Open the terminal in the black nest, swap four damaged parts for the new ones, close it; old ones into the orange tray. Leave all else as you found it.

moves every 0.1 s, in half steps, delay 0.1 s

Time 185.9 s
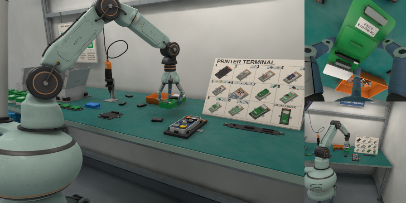C515 R519573540500600500416500555085t500450648i541530647m459529647e453468504

hold
R500500500
hold
R500498497
R503498485
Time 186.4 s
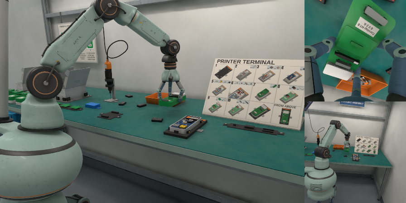C515 R519572540500600500416500555085t500450648i541530647m459529647e452467504

R506500467
R510500441
R513498416
R517496397
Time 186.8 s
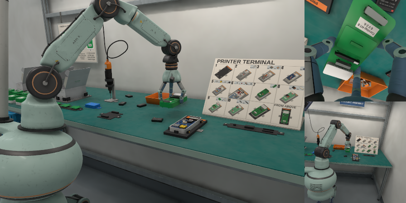C515 R521572532500600500416500555085t500450648i541530647m459529647e453466501

R520498386
R520500382
R519502383
R518508392
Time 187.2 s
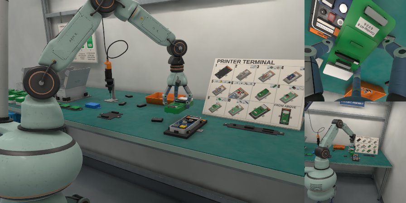C515 R525571508500600501416499555085t500450648i541530647m459530647e454462491

R517514411
R511520444
R504524473
R500518493
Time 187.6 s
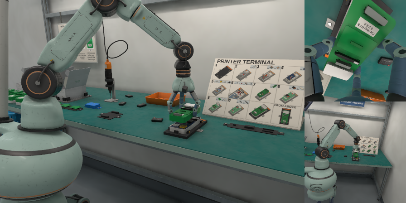C515 R529574489500600501416499555085t500450648i541530647m459530647e457463484

hold
hold
hold
R500500500
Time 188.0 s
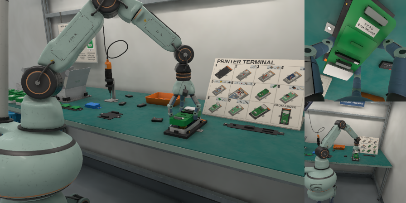C515 R529577488500600500416500555086t500450648i541531647m459531647e458464484

R502506501498500499500
R502510501
R499510502
R500510500
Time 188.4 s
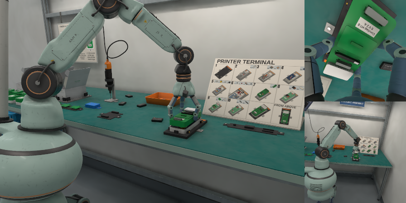C515 R529578488500600499416500555086t500450648i541531647m459531647e459464485

R500510500
R500508500
R500508500
R500512500
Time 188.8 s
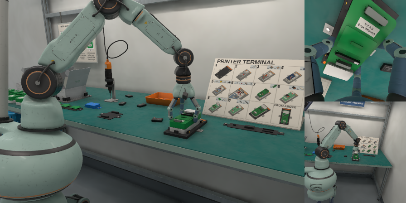C515 R529580488501600499417501555086t500450648i541531647m459531647e459465485

R500516500500500500500
R500520500
R500524500
R500524500
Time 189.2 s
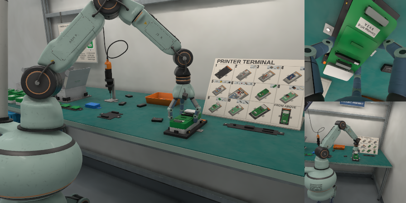C515 R529581488502600499417502555086t500450648i541531646m459531646e460465485

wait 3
R499518502
R499516502
R500514500
R500512500
R499510502
R499506502
R500504500
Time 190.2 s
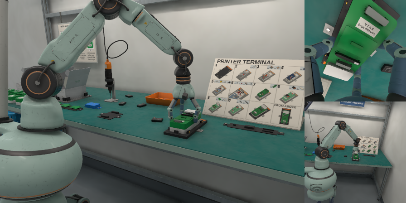C515 R529580488501600499417501555086t500450648i541531646m460531646e460465485

hold
R499504502500500500500
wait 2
Rt500505500i492492500m508492500
Rt500499500i500500501m500500501
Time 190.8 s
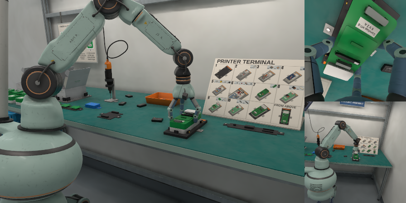C515 R529580488501600499417502555086t500450648i541531646m460531646e459465485

Rt500498500i502501500m498501500
Rt500498500i504502500m496502500
Rt500494500i508502500m491502500
Rt500494499i509501500m490501500
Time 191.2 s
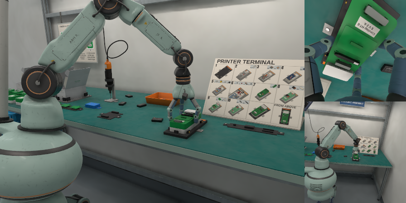C515 R529581488501600499417501555092t500446648i543533647m458533647e459465485

Ri507498500m493498500
Rt500499499i503497500m496497500
Ri501497500m499497500
Ri501497500m499497500
R501500498i501497500
Ri501496500m499497500
R501498498m499496500
R501492498
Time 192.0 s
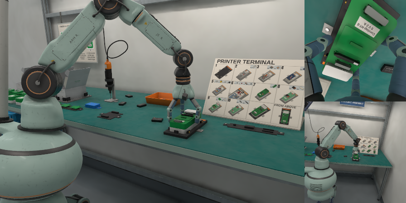C515 R529581488501600499417501555103t500441647i551531647m449531647e460465485

R501484498i501496499
R501472498m499496499
R490462497i501496499
R472454495i500496500
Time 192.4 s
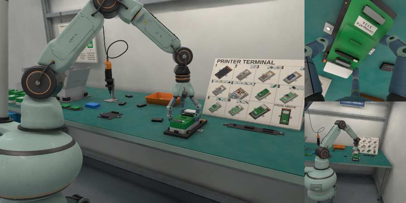C515 R529578488501600499417501555103t500441647i551531646m448530647e458464485

R446452493i500499500m501500500
R423448492i499502501m501502501
R415452491
R424460493
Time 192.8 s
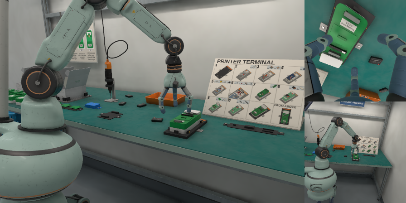C515 R518567487502600500417502555101t500441647i552528646m449528646e446454484

R445470495m500501500
R463480496
R478490497
R491496499
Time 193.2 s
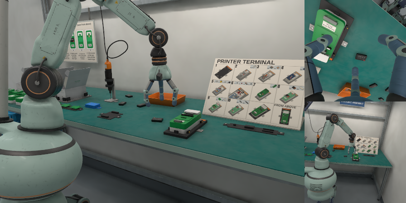C515 R505560485502600500417502555102t500441647i551529647m449529647e433448483

hold
hold
hold
hold
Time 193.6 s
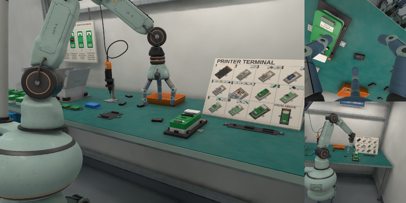C515 R504560485501600499417501555102t500441647i551529647m449530647e432447483

hold
hold
hold
hold
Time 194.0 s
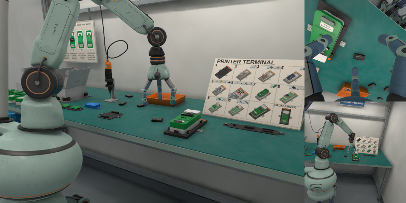C515 R504560485501600499417501555102t500441647i551529647m449530647e432447483

hold
hold
hold
hold
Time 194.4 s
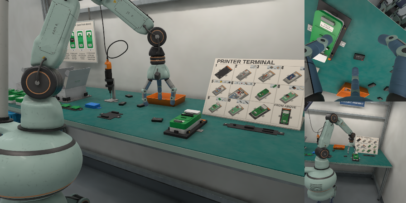C515 R504560485501600499417501555102t500441647i551529647m449530647e432447483

done
